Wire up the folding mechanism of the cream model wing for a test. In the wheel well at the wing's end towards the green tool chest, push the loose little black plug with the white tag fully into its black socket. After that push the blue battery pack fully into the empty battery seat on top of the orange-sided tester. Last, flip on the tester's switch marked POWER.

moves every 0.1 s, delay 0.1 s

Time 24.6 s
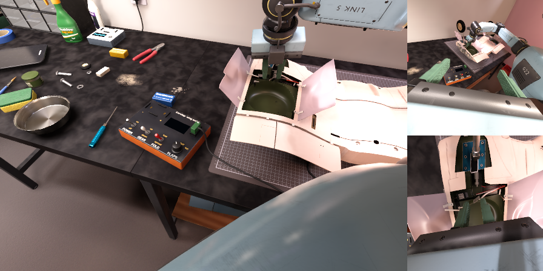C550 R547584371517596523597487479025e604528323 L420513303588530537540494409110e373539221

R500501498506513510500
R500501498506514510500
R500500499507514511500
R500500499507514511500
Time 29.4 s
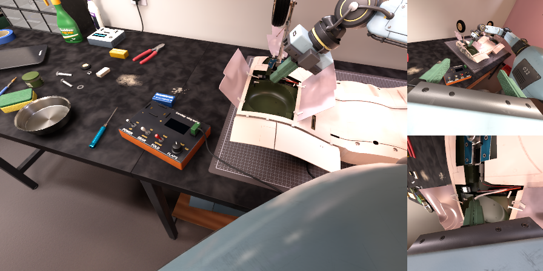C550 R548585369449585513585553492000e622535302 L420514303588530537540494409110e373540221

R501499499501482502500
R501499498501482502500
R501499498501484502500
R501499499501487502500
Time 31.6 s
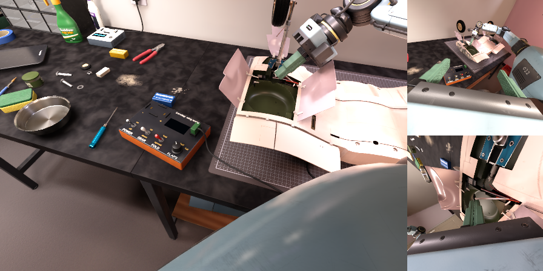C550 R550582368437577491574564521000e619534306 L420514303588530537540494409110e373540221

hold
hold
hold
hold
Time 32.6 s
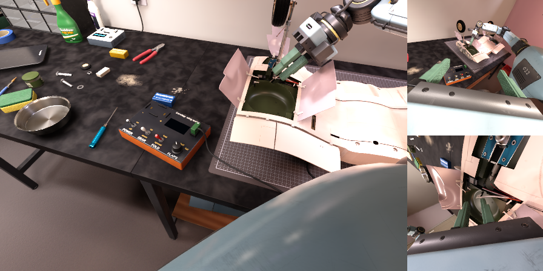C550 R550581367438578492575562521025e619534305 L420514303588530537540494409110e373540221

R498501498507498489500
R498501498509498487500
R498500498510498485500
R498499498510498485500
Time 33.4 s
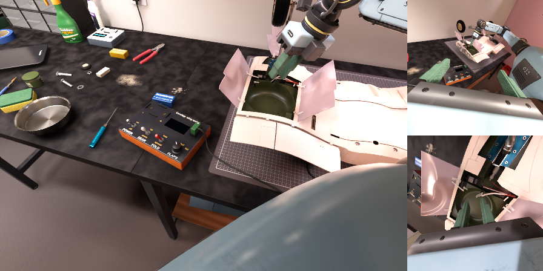C550 R548580366472595512590522537025e618533307 L420514303588530537540494409110e373540221

R498501502503497484500
R498503505497496484500
R499505506493496484500
R499505506491497485500
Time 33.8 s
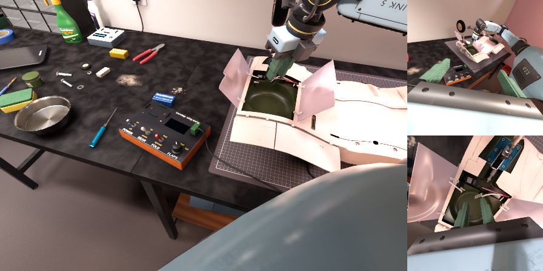C550 R547581366494599516591499542025e613530314 L420514303588530537540494409110e373540221

R499505507490497485500e472489525
R499504507490497485500
R500503508491496485500
R499504506491496486500
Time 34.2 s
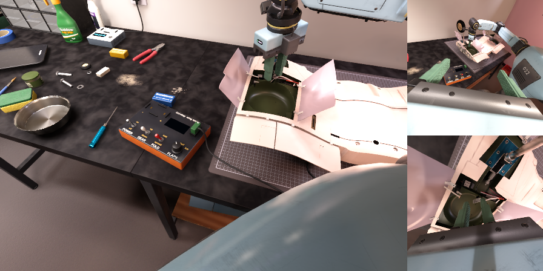C550 R547582369516599503587485548025e601526325 L420513303588530537540494409110e373540221

R499503506492497488500
R499503505493498490500
R500503504496499492500
R500503503498499495500
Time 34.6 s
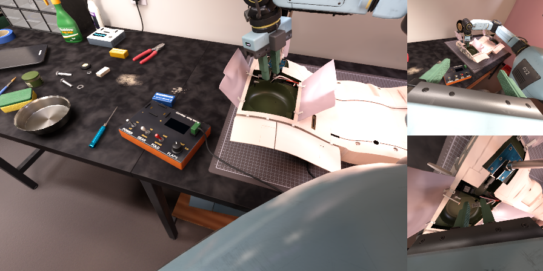C550 R547584372534594492581476554025e590525333 L420513303588530537540494409110e373540221

R501504502
R501505502
R501504501500500500500
hold
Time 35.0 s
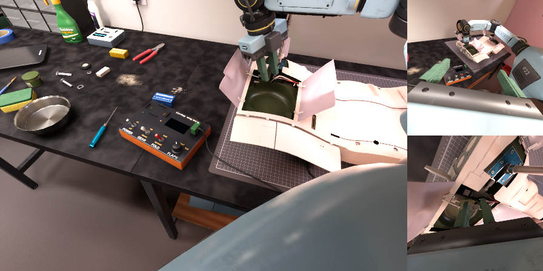C550 R547586373538592490579473555025e587525334 L420513303588530537540494409110e373540221

hold
hold
R500500500501499500500
R499500499502497500500
R499500498502497500500
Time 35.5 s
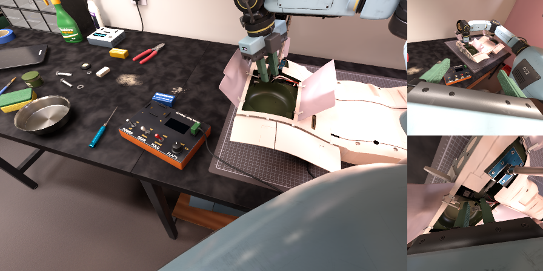C550 R547586373538592491579473556025e587525334 L420513303588530537540494409110e373540221

R500500498502497499500
R500500499503497499500
R500500499502497500500
R501500499501498500500
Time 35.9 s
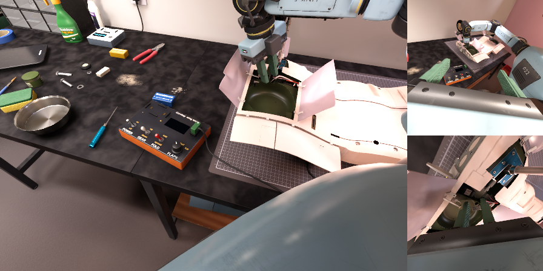C550 R547586372539592496576470558025e588525334 L420513303588530537540494409110e373540221

R501501499
R501501499
R501501499
R501501498
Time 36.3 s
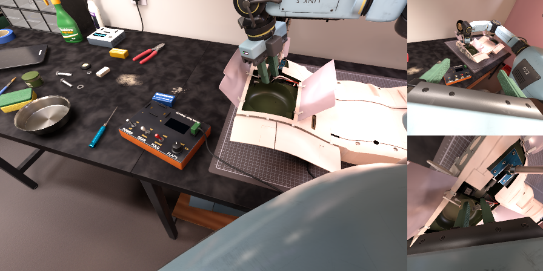C550 R547586372539592498574470559025e589525333 L420513303588530537540494409110e373540221

R501501498
R501500499
hold
hold
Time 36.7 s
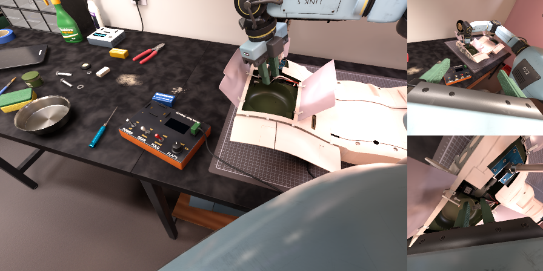C550 R548587371539592498574470559025e589525333 L420513303588530537540494409110e373540221

hold
hold
R501501500
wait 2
R500500500500500500497
hold
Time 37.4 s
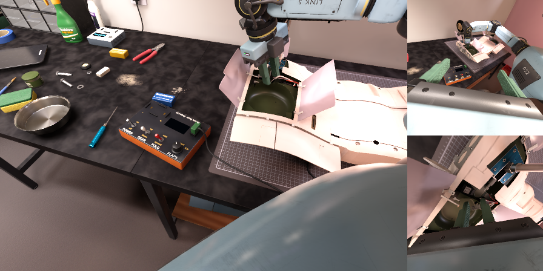C550 R548587371539592498574470559025e590526333 L420513303588530537540494409110e373540221

R500500500500500500497
hold
R500500500500500500497
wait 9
R500499500501499501494 L505505503500500500494
R500498500502498503500 L512512506501500501500
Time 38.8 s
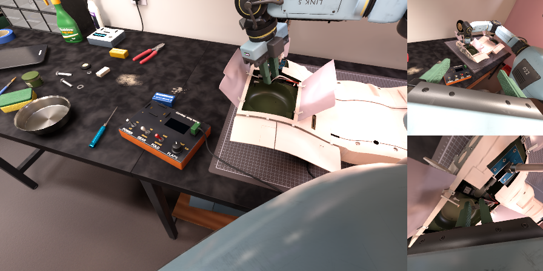C550 R548587371539592498574470559020e590526333 L420513303588530537540494409110e373540221

R500497501503498505500 L520521511502500501494
R500497501504497506500 L526527514502500501494
R500498501505496507500 L531533517502501502494
R500499501506495509500 L534536519503501502494
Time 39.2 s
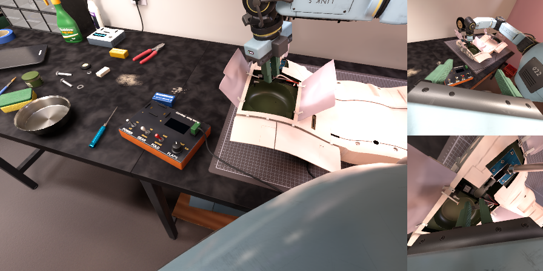C550 R548586371534594503574472561020e593526331 L428521307588530538540496409098e374544223

R500499502507494510500 L535538519503500502494
R500499502508494511500 L535538519503500502494
R500499502509493512500 L535537519503500502494
R500500502510492513500 L536537520503500502494e512515516
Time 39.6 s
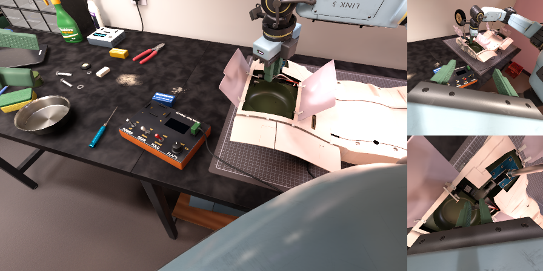C550 R548585372517597516573477565020e602527325 L445539316587532538539502408083e378552228

R500499502510492514500 L535537519503500502494
R500499502510492514500 L535538519503500502494
R499499502509492514500 L535538519503500502494
R499500502508492515500 L535538520503500502494
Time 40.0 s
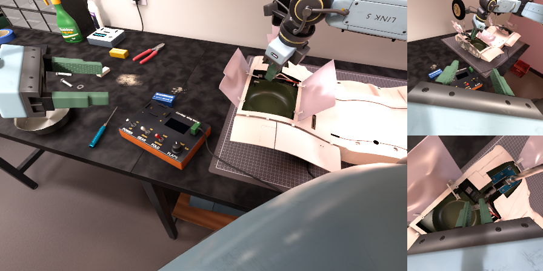C550 R548585373494595531569481570020e612531315 L460556324586532539539508408071e384559236

R500502502507492515500 L535537520503500503494
R500503502507492515500 L535537519503500503494
R499503503507491515500 L535535519503500502494
R499502503506492515500 L535533519502500501494
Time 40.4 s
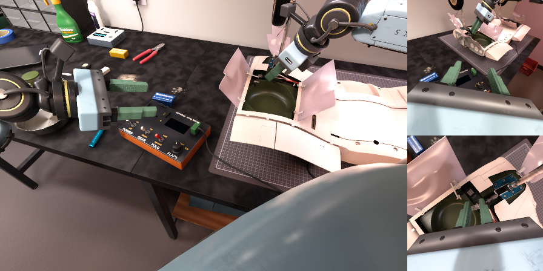C550 R547585374469587539563488577020e620534304 L476572333585534540538513408059e393567244

R500501502505493514500e509509481 L533527517501500501494
R500501502505493513500 L529522515501500501494
R500500502505494511500 L526517514501499501494
R500502501504495509500 L526515513501499501494
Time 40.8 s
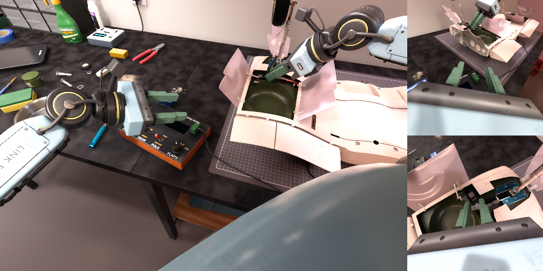C550 R547586375448575541556494582020e624537296 L489583340585534540537516409047e405572252

R500501501503496508500 L526513513500500500494
R500500501503496506500 L526512513500500500494
R500500501502497505500 L526511513500500500494
R500500500501498503500 L527510513500500500494
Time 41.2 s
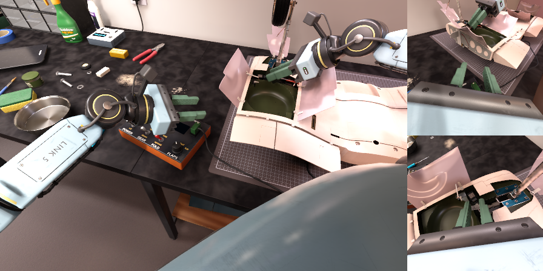C550 R547586375439568541552496585020e625539293 L499588345585534541537516409038e415574258

R500500500 L527510513500500500494
L526509513500499500494
L521508511500499500494
L515506507500500501494
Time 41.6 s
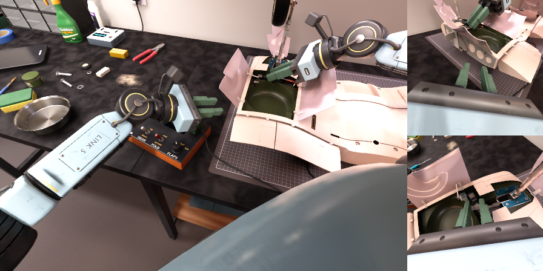C550 R547586375437566540551496586020e626539293 L511592350585534541538516409026e427574263

L508503504500500501494
L502501502500500500494
L500500500500500500494
L499500499500500500495
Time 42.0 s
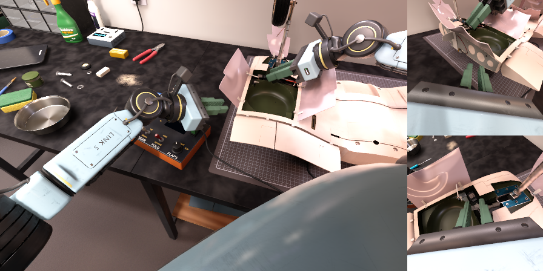C550 R547586375437566540551496586020e626539293 L515593352585534541538516409011e432574265

L500500500500500500497
L500500500500500500497
hold
L500500500
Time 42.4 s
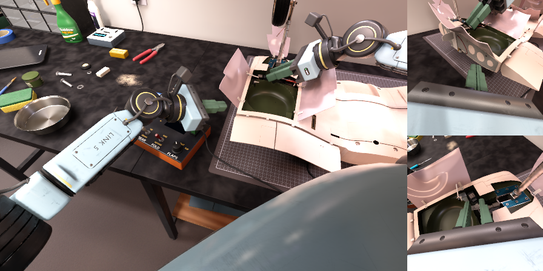C550 R547586375437566540551496586020e626539293 L515593352585534541537516409000e432574265

L503501501
R499501501500501500500 L507502503
L509502504
R498501501500501500500 L508502504
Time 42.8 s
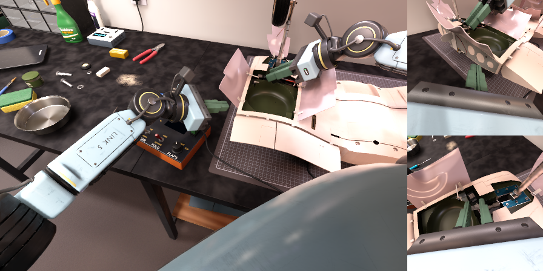C550 R547587376437566541552496586020e626539293 L517594353585534541537516409000e433574265

R498501500500501500500 L508502503
R499501500500501500500 L508503503
L508502503
L507502503
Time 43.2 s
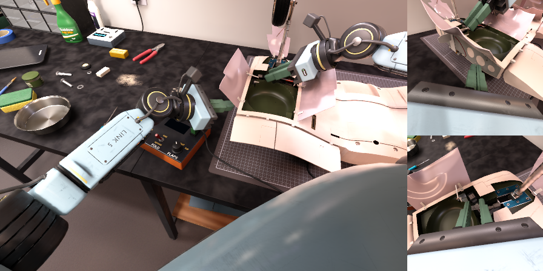C550 R547587376438566542553496585020e625539293 L521595355585534541537516409000e437573266

L504501502
hold
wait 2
L501500500
L503499500
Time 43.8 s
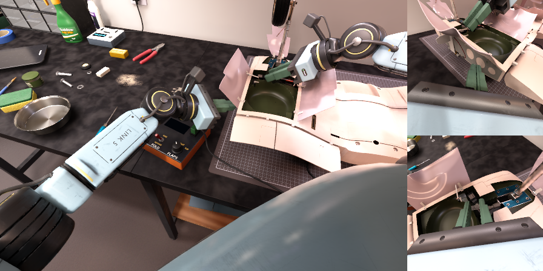C550 R547587376438566541553496585020e625539293 L522595355585534541537516409000e440573267

L503499500
L503499500
L503499499
hold
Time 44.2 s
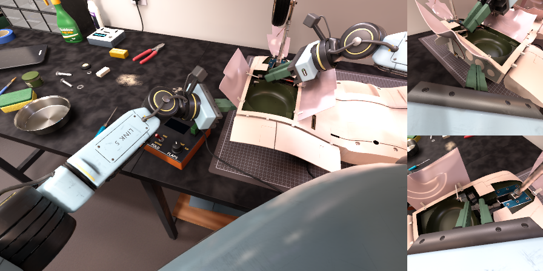C550 R547587376438566541553496585020e625539293 L523595355585534541537516409000e440573267

L502500500
hold
L500500500
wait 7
R500501500
hold
hold
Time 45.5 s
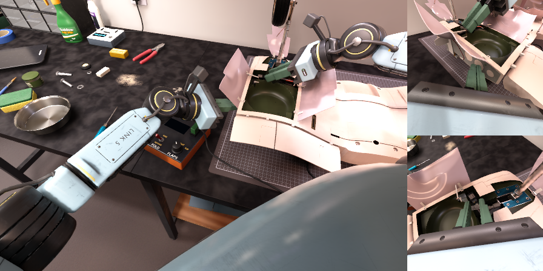C550 R547587376438566542553496585020e625539293 L524595355585534541538516409000e440573267

R499501500
hold
R500500500
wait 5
R500501500
R500502500
hold
R500502501
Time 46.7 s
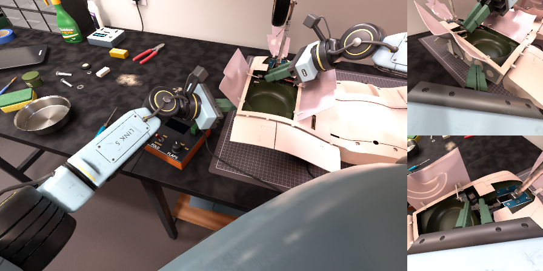C550 R547587376438566542553496585020e626539293 L524595355585534541537516409000e440573267

hold
hold
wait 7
R499500500
hold
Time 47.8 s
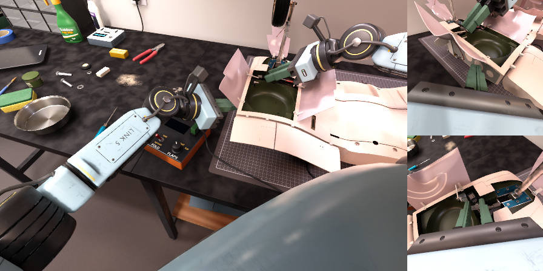C550 R547587376438566541553497585020e625539293 L524595355585534541537516409000e440573267

hold
R499500501
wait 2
R499501500
R498500500
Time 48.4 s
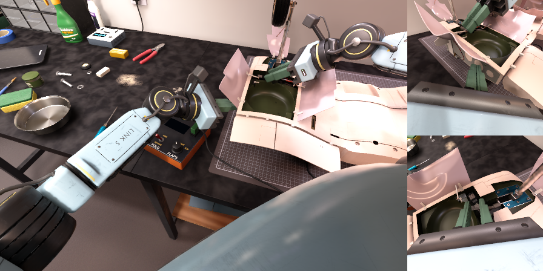C550 R546587376438566541553496585020e625539294 L524595355585534541537516409000e440573267

hold
hold
R497500501
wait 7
R498500500
R498500500500500499500
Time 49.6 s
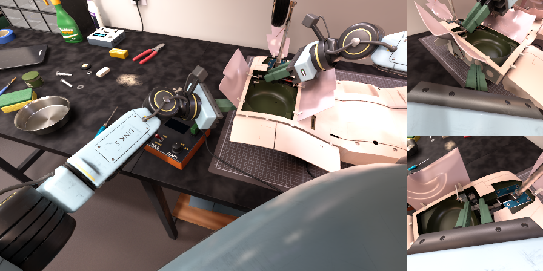C550 R546587376438567541553496585020e625538294 L524595355584534541538516409000e440573267

R498501501500500497500
R498501501500500497500
R498501501499499497500
R498501500499499497500
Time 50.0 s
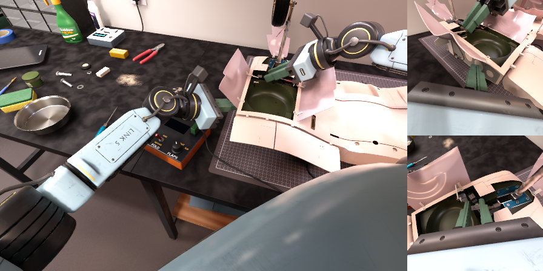C550 R546587376440568542553495585020e625538294 L524595355584534541538516409000e440573267

R498501501500500497500
R498500501500500497500
R498500501499500497500
R498501501499500497500
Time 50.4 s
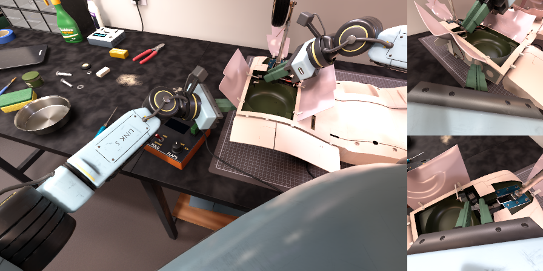C550 R546587376444572541552493585020e624537296 L524595355584534541538516409000e440573267

R498501501500500497500
R498501500500500497500
R498501501500500497500
hold
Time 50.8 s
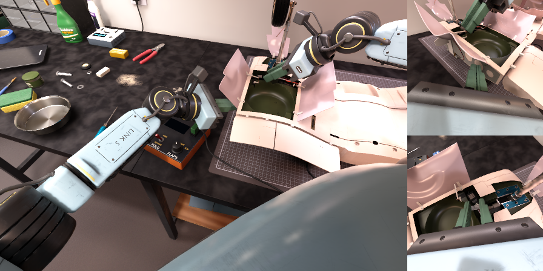C550 R546587376448575540552491585020e624537297 L524595355584534541538516409000e440573267

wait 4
R499500500
hold
R500501500
R501501500
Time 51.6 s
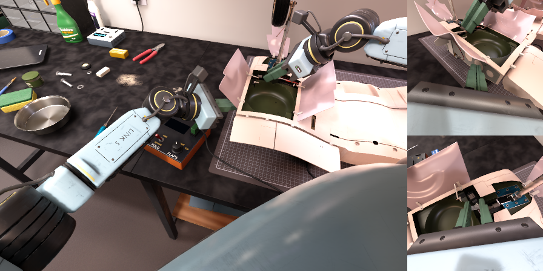C550 R546587376449576540552490585020e624536298 L524595355585534541537516409000e440573267

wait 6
R500501500
hold
hold
R499500500
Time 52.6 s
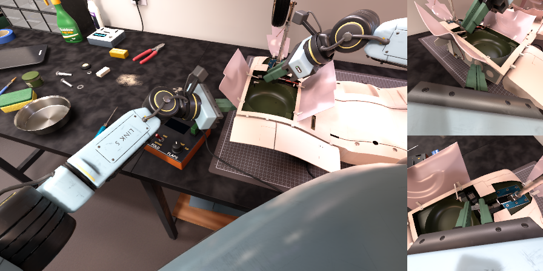C550 R546587376449576540552490585020e624537298 L524595355585534541537516409000e440573267

hold
R498500501
hold
R498500501500499500500
hold
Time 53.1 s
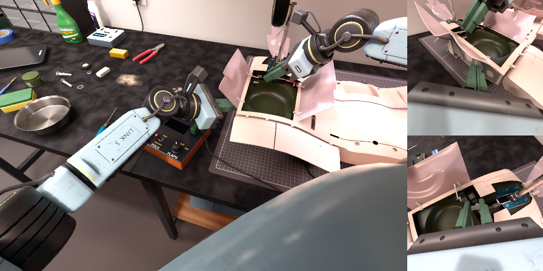C550 R546587376449576540552490585020e623536298 L523595355585534541538516409000e440573267

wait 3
R499500501
hold
R500499500
hold
R501499500
hold
hold
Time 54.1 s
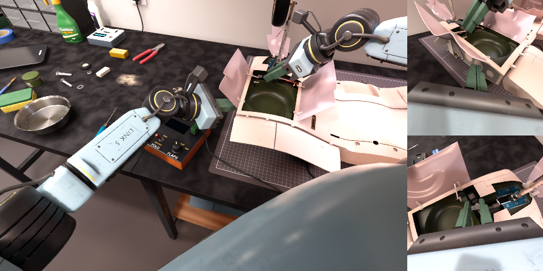C550 R546587376449576540551490585020e624536298 L524595355585534541537516409000e440573267

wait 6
R499500500
hold
hold
R499500500
hold
hold
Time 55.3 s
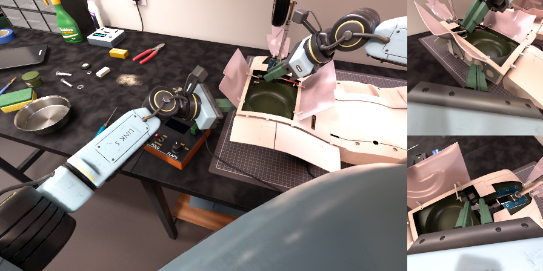C550 R546587376449576540551490585020e624536298 L524595355585534541538516409000e440573267

R498500500
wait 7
R499500500
R500501500
hold
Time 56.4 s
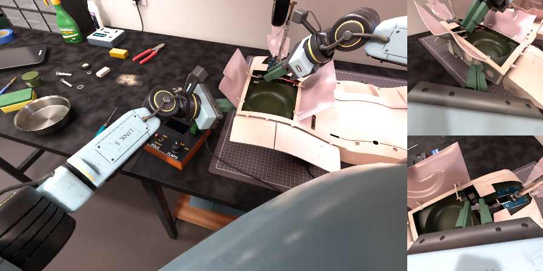C550 R546587376449576540552490585020e624536298 L523595355585534541537516409000e440573267

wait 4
R500500501
R499500501
hold
hold
R498500500
